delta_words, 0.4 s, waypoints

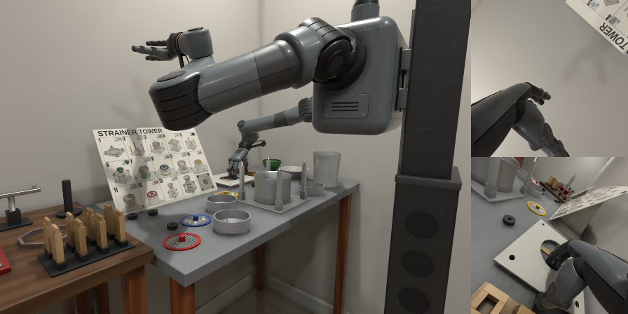R 18 293 1310, 0 100 0, -68 0 -73, 62, tips 17 7 124, 27 86 125, 6 86 125, -13 40 66. L -294 -200 907, -100 -4 2, -2 8 -100, 96, tips 17 13 122, 29 -106 123, 6 -107 125, -18 -107 121. Base. Camera 312, 0 15 99, 100 0 0

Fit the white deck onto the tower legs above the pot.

R right 0 close 9t500501500i500493500m500493500r500500500 L right 0 B500500500
